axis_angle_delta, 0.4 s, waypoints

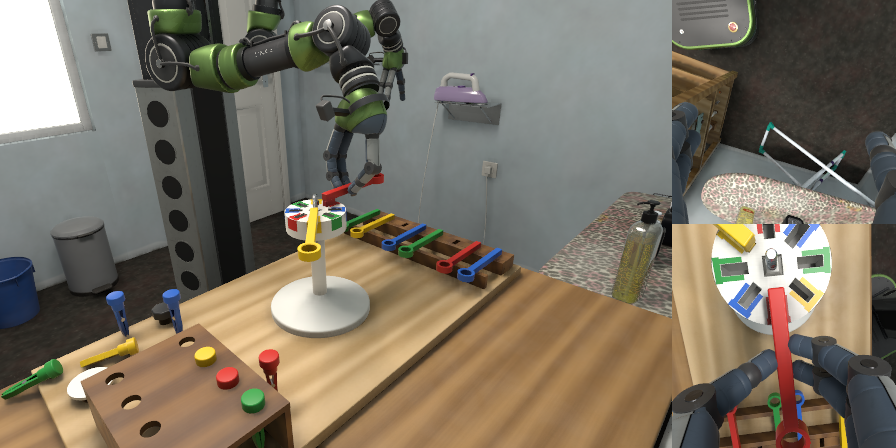R 427 -309 221, -15 -16 -98, -90 43 7, 6, tips 0 -12 145, 12 11 146, -12 11 146. L 330 382 260, 0 0 -100, 17 99 0, 126, tips 0 75 145, 12 -74 147, -12 -74 147. Base. Camera 655 -944 449, -34 85 -41, 93 36 -3

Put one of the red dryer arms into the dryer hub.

right position: 0.0 0.0 -1.1; rotation: 0.85 -0.53 0.01 1.2; gripper: 0.0; thumb: 0.0 1.8 -0.8; index: 0.0 -1.8 -0.8; middle: 0.0 -1.7 -0.8
left position: 0.0 0.0 0.0; rotation: 0.49 -0.87 0.04 0.1
base: 0.0 0.0 0.0
